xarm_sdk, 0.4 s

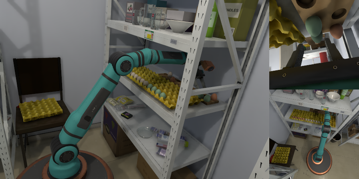R 177 -879 988, -68 -19 -71, 27 -96 0, 53. Base. Camera -827 -140 1410, 89 -24 -39, -22 -97 10
arm.set_servo_cartesian([177.0, -879.0, 987.9, -179.6, 44.9, 15.8])
arm.set_gripper_position(409)
base.move(0.0, 0.0, 0.0)

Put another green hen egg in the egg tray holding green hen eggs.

arm.set_servo_cartesian([178.2, -886.6, 988.1, -180.0, 45.1, 15.8])
base.move(-0.2, 0.0, 0.0)
